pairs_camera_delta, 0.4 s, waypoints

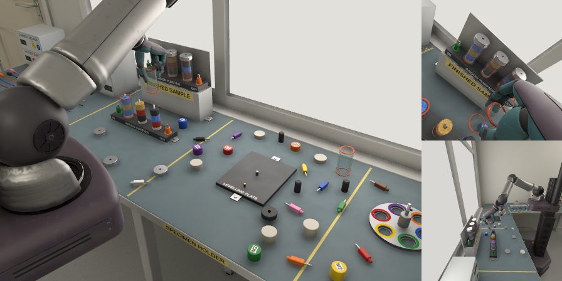R -189 -207 1190, 4 84 55, 55 -48 69, 32, tips 15 23 124, 24 70 125, 6 70 125, -10 43 56, -22 41 51. Base. Camera 665, -4 -84 -55

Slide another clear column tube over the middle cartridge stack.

position x=-52 y=+24 z=+22 rotation rx=+0.0 ry=-3.4 rz=-1.7 grip=-15 thumb thumb_x=+1 thumb_y=+10 thumb_z=-2 index index_x=-1 index_y=-5 index_z=-1 middle middle_x=+0 middle_y=-5 middle_z=-2 ring ring_x=+0 ring_y=-1 ring_z=+0 little little_x=+0 little_y=+0 little_z=+0 | base forward=+0 left=+0 turn_left=+0.0
